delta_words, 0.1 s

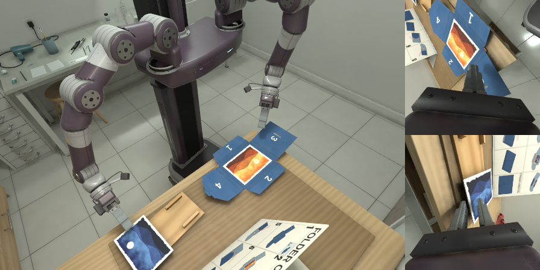R -299 733 288, 60 52 -61, 37 -85 -37, 26. L 190 686 662, -24 74 -62, 28 67 69, 0. Base. Camera 1558, -6 74 67, 100 7 0

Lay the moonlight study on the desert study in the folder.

R right 12 down 4 near 11 tipaway 0 L right 0 B500500500
